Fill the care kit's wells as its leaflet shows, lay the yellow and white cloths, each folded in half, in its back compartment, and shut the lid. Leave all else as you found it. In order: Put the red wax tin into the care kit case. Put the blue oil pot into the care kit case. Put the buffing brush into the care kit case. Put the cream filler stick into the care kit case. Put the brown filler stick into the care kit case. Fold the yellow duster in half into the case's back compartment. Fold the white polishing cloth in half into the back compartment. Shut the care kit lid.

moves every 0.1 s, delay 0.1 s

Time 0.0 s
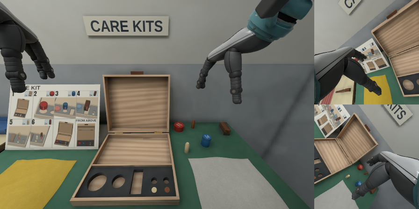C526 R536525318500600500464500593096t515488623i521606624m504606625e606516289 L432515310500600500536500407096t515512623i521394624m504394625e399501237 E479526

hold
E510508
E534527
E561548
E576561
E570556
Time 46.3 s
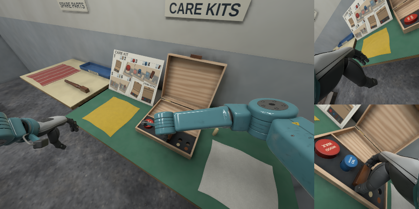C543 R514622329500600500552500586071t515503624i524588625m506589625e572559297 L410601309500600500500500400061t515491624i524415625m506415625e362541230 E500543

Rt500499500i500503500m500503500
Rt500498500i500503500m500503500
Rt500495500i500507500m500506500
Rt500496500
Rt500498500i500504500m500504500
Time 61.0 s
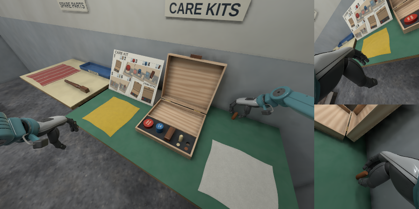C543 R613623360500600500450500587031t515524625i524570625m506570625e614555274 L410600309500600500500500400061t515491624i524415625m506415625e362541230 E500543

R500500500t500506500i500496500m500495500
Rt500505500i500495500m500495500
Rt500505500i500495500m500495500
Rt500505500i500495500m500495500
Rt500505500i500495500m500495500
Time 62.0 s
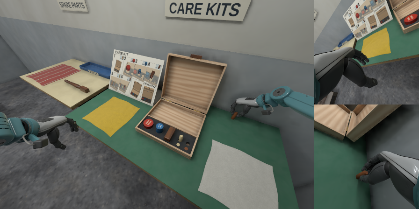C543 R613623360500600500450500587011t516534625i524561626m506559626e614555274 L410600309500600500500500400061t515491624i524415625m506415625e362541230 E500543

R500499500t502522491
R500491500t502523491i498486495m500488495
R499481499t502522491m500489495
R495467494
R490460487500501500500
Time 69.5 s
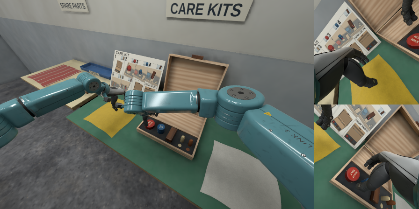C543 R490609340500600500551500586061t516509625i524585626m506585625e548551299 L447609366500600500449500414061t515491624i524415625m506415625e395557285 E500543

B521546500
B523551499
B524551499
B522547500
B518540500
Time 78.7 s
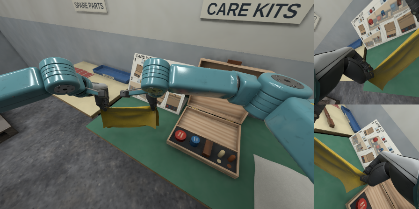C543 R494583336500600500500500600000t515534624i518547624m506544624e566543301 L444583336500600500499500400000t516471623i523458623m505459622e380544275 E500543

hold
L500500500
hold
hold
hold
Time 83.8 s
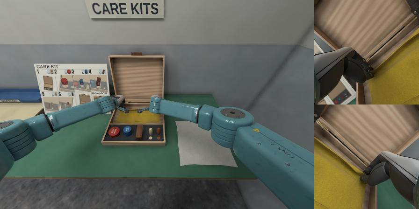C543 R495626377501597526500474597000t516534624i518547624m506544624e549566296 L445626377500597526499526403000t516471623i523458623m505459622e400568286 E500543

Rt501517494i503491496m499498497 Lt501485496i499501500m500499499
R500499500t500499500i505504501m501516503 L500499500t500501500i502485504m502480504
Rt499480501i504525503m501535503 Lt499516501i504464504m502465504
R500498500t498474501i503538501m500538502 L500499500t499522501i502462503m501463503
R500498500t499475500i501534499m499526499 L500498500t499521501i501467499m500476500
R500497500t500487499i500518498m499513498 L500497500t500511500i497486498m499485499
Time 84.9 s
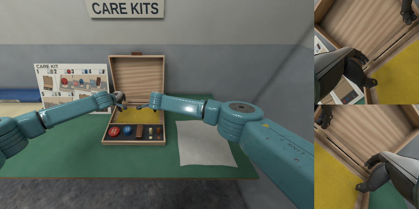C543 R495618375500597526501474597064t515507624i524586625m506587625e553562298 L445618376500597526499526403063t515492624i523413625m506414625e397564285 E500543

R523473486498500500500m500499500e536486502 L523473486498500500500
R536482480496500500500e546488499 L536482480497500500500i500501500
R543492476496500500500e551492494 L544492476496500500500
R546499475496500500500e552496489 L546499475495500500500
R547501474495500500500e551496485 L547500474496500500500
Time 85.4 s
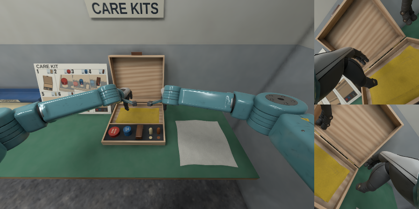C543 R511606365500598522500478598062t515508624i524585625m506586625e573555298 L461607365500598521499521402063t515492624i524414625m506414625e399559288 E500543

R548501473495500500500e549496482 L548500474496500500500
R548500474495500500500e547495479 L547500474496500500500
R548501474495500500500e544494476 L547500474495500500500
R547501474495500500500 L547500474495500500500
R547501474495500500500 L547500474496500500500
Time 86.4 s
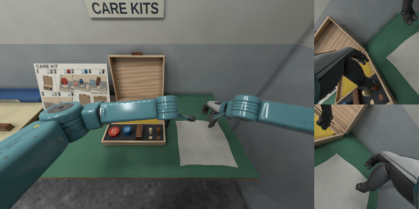C543 R559606337500600507500493600062t515508624i524585625m506586625e619549268 L509607338500600507500507400063t515492624i524414625m506414625e436562298 E500543

R542501477495500500500 L542501477496500500500e540491498
R536502481496500500500 L535501481496500500500e533491497
R526504486 L525503486e524497496
R517507491 L517507491
R509507495499500499500 L509507496
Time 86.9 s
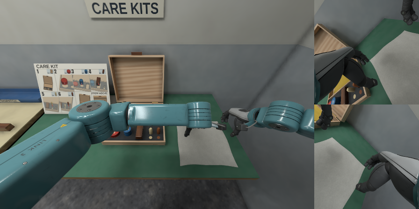C543 R580607325499600501500499600062t515508624i524585625m506586625e630545248 L530607326499600500500500400063t515492624i524414625m506414625e456560296 E500543

hold
hold
hold
hold
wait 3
R499500501
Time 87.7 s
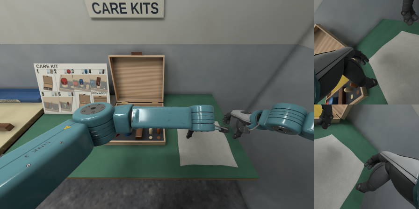C543 R582609324500600500500500600062t515508624i524585625m506586625e630545247 L532609325500600500500500400063t515492624i524414625m506414625e458561295 E500543

hold
R500500500
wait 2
R500505500 L500505499
R500513499500501500500 L500514499499501500500
R499523499 L499524500
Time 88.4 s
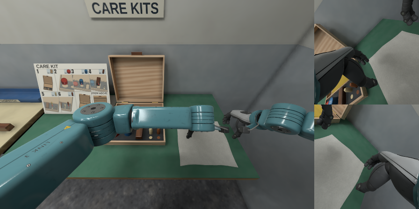C543 R582610325500600500500500600062t515508624i524585625m506586625e630546247 L532610325500600500500500400063t515492624i524414625m506414625e458561295 E500543

R498531499500501501500 L498531501500501499500
R498531499500501501500 L498530500
R499524499500501500500 L499524500500501500500
R500518499 L499518500e500514494
R500515500 L500516500e500515493
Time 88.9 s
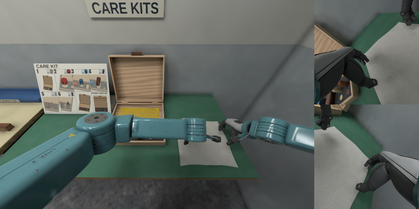C543 R581623324500600500502500600062t515508624i524585625m506586625e629550250 L531624325500600500498500400063t515492624i524414625m506414625e457568293 E500543

R500514500 L500515500
R500513500 L500514500
R500510499e498500504 L500509500
hold
L499504499
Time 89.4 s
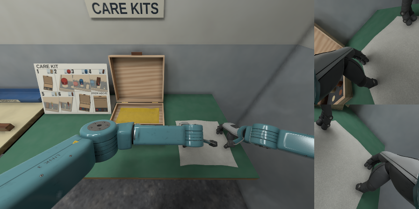C543 R581630324500600500502500600062t515508624i524585625m506585625e628552252 L531630325500600500498500400063t515492624i524414625m506415625e458574291 E500543

hold
Rt500501500i500499500m501500501 Lt500499500i500501500m500500501
R500503501t500506500i500495500m500495501 L500504500t500495500i500505500m500505500
R500503502 L500504502
R500503503i500495500 L500504503i500505500
R500503503t500505500i500495500m500495500 L499504503t500499500i500505500m500505500
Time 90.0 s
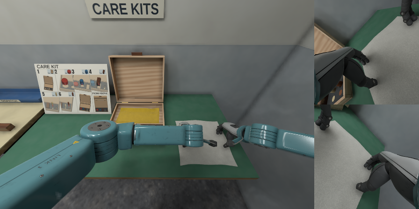C543 R581630325500600501502499600057t515510624i524581625m506583625e628552253 L531631326500600500498500400060t515492624i524418625m506416625e458574291 E500543

R500503503t500505500i500495500m501495500 L499504503i500505500m500504501
R500503503i500495500m501495500 L500504504i500505500m500504501
R500503503i500495500m501495500 L500504504i500505500m500504501
R500504503t500505500i500495500m500495500 L499504503i500505500m500504500
R500504504i500495500m500495500 L499504503i500504500m500504500
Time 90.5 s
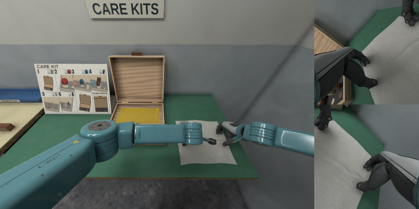C543 R581630327500600501502499600050t515511624i524575625m506577625e627552254 L531630328500600500498501400054t515493624i523425625m506423625e458573291 E500543

R500504503t500501500i500495500m500495500 L500504503i500504500m500504500
R500504503i500495500m500496500 L500504503i500504500m500504501
R500504503i500495500m500496500 L499504503i500504500m500504501
R500504503i500495500m500496500 L499504503i500504500m500504500
R500504503i500495500m500496500 L499504504i500504500m500504500
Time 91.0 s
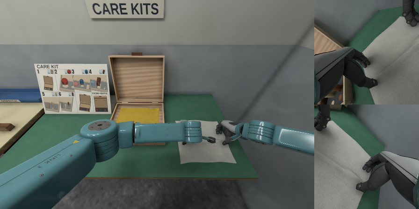C543 R581630328500600501502499600046t514509624i524569625m506570625e627553255 L531630329500600500497500400048t515493624i524431625m506429625e458573291 E500543

R500504503i500495500m500496500 L500504504i500504500m500504500
R500504503i500496500m500496500 L500504503t500498500i500503500
R500504503i500496500m500496500 L499504503i500503501m500503501
R500504503i500496500m500496500 L499504503i500503501m500503501
R500504504i500496500m500496500 L499504504i500503501m500503501
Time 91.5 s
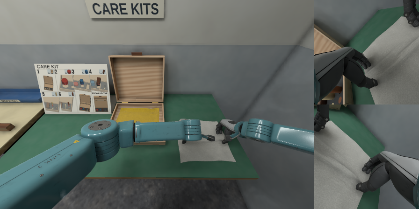C543 R581630330500600500502500600040t514508624i523562625m506564625e626553256 L531631331501600500498500400042t515493624i523437625m506435625e459573291 E500543

R500504504i500496500m500496500 L499505504i500504500m500504500
R501504503i500497501m500497501 L499505504i501504500m500504500
R501504503i501497501m500497501 L499505504i501504500m500504500
R501504503i501496501m500496501 L499505503m500503501
R500504503i501496500m500496500 L500505503i500503501m500503501
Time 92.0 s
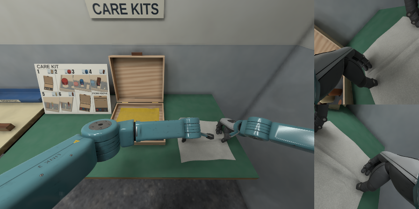C543 R581630332500600500502500600032t515509624i523555625m506557625e626553257 L531631333501600500498500400035t515493624i524445625m506442624e459573291 E500543

R500504503i500495500m500496500 L500505503i500503501m500503501
Ri500496500m500496500 Li500503501m500503501
Ri500496499m500496500 Li501503500m500503501
Rm500496500 Li501504499m500504500
Rt501509500i500499500m501500500 Lt500494500i500502500m500499500
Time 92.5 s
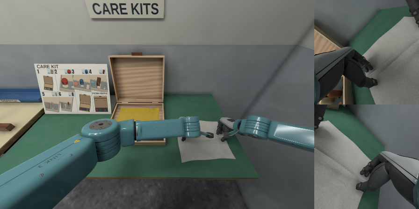C543 R581630333500600500502500600025t515509624i523546624m506552625e625553258 L531631334500600500498500400028t515492624i524451625m506447625e460572291 E500543

Rt501519498i499498499m500496498 Lt501483499i499503499m500503499
Rt502527496i498495498m499492496 Lt501474497i497506498m500507497
Rt502532494i497492496m499489495 Lt502468495i497510496m499512495
Rt503528494m499491496 Lt503471494i497509496m499511495
Rm499493497 L498504503t503475494i498507497m499508497
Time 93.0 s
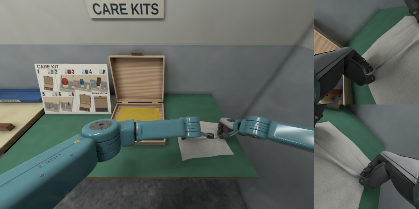C542 R581631333500600500502500600002t516526623i521541622m506545622e625553258 L532631333500600499497499400010t514480624i522457623m506454622e460572291 E500543

Rt502519495m499494498 Lt502481495i498504498m499506499
Rt502520495m499493498 Lm499507498
Rt502521494 Lt502479494
hold
Rm499494496 Lt502479494
R501499501 L499500502
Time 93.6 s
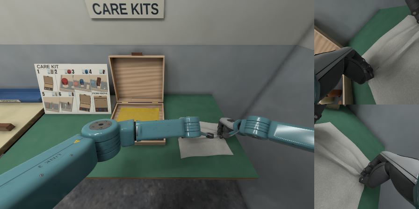C543 R581631333500600500502500600000t516528623i521543623m506542623e625553258 L531631333500600499497500400000t515472623i521459622m506458622e460572291 E500543

R501493501t502521493 L499494502
R500487501 L499488501t502479494i498506497
R500482500 L500483500
R500481500 L500481500
R500481500 L500481500t501480493i497506497e498489506
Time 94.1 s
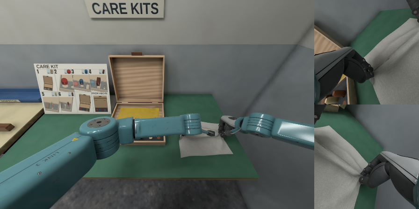C543 R581626332500600500502500600000t516529623i521544623m505542623e626551256 L531626333500600500498500400000t517470624i523457623m505461621e459571292 E500543

R500475500 L500474500e498485507
R500466500 L500465500e498482507
R500455500 L500455500e498472509
R500449500 L500449500e498462511
R498447500 L498446500e497456510
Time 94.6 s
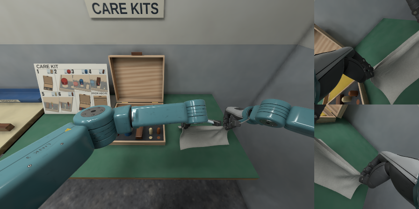C543 R581609332500600500502500600000t516529623i521544623m505542623e628546253 L531609333500600500498500400000t517469624i524457623m505462621e457561296 E500543

R495447500 L495447500e494454508
R482457501 L482457501e482462507
R463474502 L464473501e464484507
R449488503 L450487502
R445496503e476494541 L445496502
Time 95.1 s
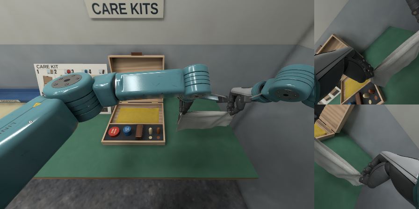C543 R573585333500600500502500600000t516529623i521544623m505542623e626540258 L523585334500600500498500400000t517469624i524457623m505462620e449542300 E500543

R445499502 L445499501
R445499501 L445500501
R444500501500499500500 L444500502499499500500
R445500502e461496536 L444500502e448500487
R445500502e458495534 L445500501e449498483
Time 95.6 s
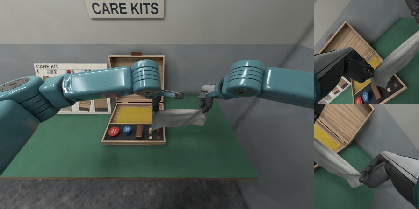C543 R543584334500600500502500600000t516529623i521544623m505542623e610538280 L493584334501600500498500400000t517469624i524457623m505462620e420544299 E500543

R445499502e455497531 L445500501500500501500e451499479
R445500502e453499527 L445500502e453500475
R445500502e451498523 L445500502
R447500502e453497518 L447500501
R450500502 L450499501500499500500
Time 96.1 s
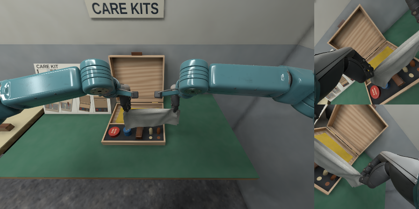C543 R513584335500600500501500600000t516529623i521544623m505542623e585536296 L463584335500600500498500400000t517469624i524457623m505462620e393544287 E500543

R460499501500499501500 L460499501
R472500501 L472500501
R485500501 L485500501
L494500501
R500500500501500500500 L499500500
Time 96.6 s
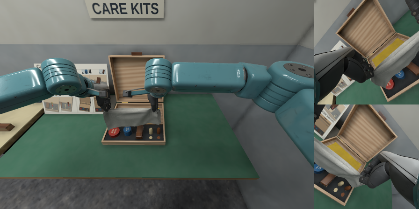C543 R495584336500600499501501600000t516529623i521544623m505542623e568536300 L445583336500600500499500400000t517469624i524457623m505462620e380544275 E500543

hold
hold
hold
hold
hold
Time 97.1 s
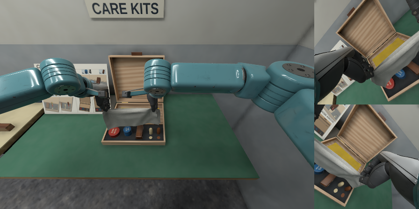C543 R494584336500600500501500600000t516529623i521544623m505542623e567536300 L444584336500600500499500400000t517469624i524457623m505462620e380544275 E500543

hold
R500501501 L500501501
R500505506 L500506506
R500511513501500500500 L500511513501500500500
R500517519502500500500 L500517520502500500500
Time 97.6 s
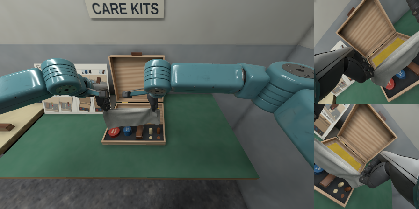C543 R494584336500600500501500600000t516529623i521544623m505542623e567537300 L444584336500600500499500400000t517469624i524457623m505462620e380545275 E500543

R500520523503500500500 L500520523503500500500
R500522524503500500500 L500522524503500500500
R500522524503500500500 L501522524503500500500
R500523523503500500500e495510500 L500523523504500500500
R500524522504500500500 L500523522504500500500e508509506
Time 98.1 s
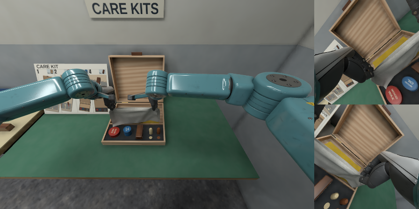C543 R494595349500600505501495600000t516529623i521544623m505542623e565543301 L444595349500600504499504400000t517469624i524457623m505462620e384550279 E500543

R500524522504500500500 L500524522504500500500e509509507
R500524522504500500500 L500524522504499500500e510510507
R500525521504500500500 L500525521504500500500
R500524521504500500500 L500525521504500500500
R500524521504499500500 L500525521504500500500
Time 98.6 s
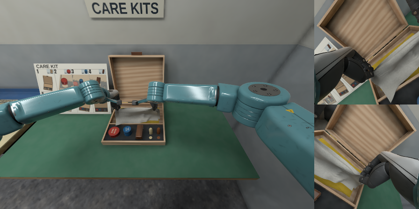C543 R494608361500599511501489599000t516529623i521544623m505542623e560550300 L444608361500599511500511401000t517469624i524457623m505462620e390556282 E500543

R501524522504500500500 L500524522504500500500
R500524521504500501500 L500524522504500500500
R500523521504500501500 L500523521504500500500
R500520517503500500500 L500520517503500500500
R500515513502500500500 L500515513502500500500
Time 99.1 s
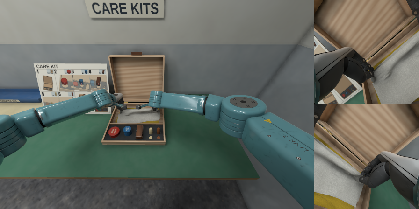C543 R494620371500599517500483599000t516529623i521544623m505542623e553559299 L445620372500599516500516401000t517469624i524457623m505462620e397563286 E500543

R500507507 L500507507
L500502502501500500500
R500500500 L500500500
hold
hold
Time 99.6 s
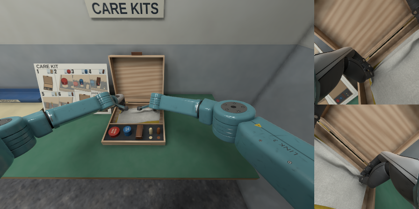C543 R494625376500598519500481598000t516529623i521544623m505542623e549561298 L445625376500598519500519402000t517469624i524457623m505462620e400566287 E500543

hold
Rt501518495i499494498m500498498 Lt500483494i498503498m500498500
R500499500t500506499i503510502m501513502 L500499500t499496498i501490502m502484504
R500498500t499491501i503526503m501528504 Lt498511501i502474504m502466506
Rt499485501i502530502m500529503 L500498500t499518502i501466503m501464505
R500497500t499483501i501525500m500521500 Li500473500m500475501
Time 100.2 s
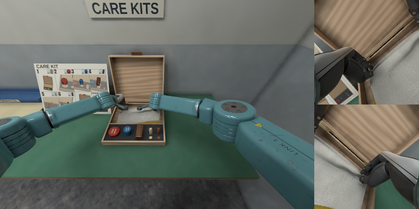C543 R494624376500598519500481598015t516528623i523557627m507559626e549561298 L444625376500598519500519402014t515471623i525444627m507441625e400565287 E500543

R500494499m500514499 L500498500i499484498m499488499
R500485496t500496500i500507499e508488504 L500493498i499494499
R500476493t500499500e512483505 L500487496m500498500
R501468493e513480505 L499480495
R504466492 L500474494
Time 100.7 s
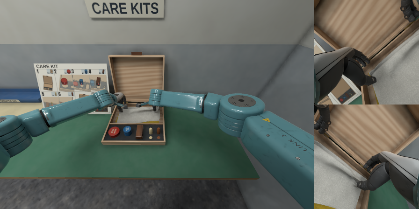C543 R494616374500598519500481598048t515515624i524577625m507578625e552557299 L444621375500598519500519402048t515485625i524422626m506422625e399564286 E500543

R519472484499500500500 L501468495e492483501
R535483475497500500500 L503463498e494481502
R544491470497500500500 L509460502504500500500e498484503
R546495469497500500500 L513458505508500500500e501487504
R546497468496500500500 L516458506509500500500e504488505
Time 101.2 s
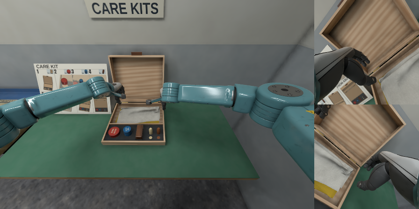C543 R509605363500599517500483599048t515515624i524578625m507579625e572549299 L447602375500597523500523403048t515485625i524422626m506422625e395556286 E500543

R546498468496500499500 L517457507510500500500e506489506
R546498468496500499500 L518457508510500500500e507489507
R546498468496500500500 L518457507510500500500e509488508
R546498469496500500500 L518457508510500500500e510487508
R546498468497500500500 L518457507510500500500
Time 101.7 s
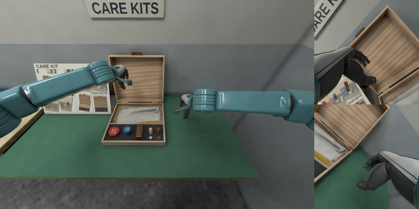C543 R531604347500599512500488599048t515515624i524578625m507579625e599545289 L455580379500592539500539408048t515485625i524422626m506422625e398550290 E500543

R546498468497500500500 L518458507510500500500
R546497468496500500500 L518458508511500500500
R546497469496500499500e535492456 L516461512511500500500
R546497469497500499500 L514467517511500500500
R545498468496500500500 L511475525508500500500
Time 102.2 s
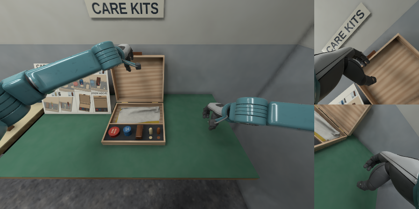C543 R556602330500600507500493600048t515515624i524578625m507579625e620543268 L465557384500583556500556417048t515485625i524422626m506422625e405544294 E500543

R545498468496500500500 L508484531e525489510
R543497471497500500500 L505491534e526489509
R539497473497500500500 L502497533
R529498480 L500501527
R519499487 L500502519
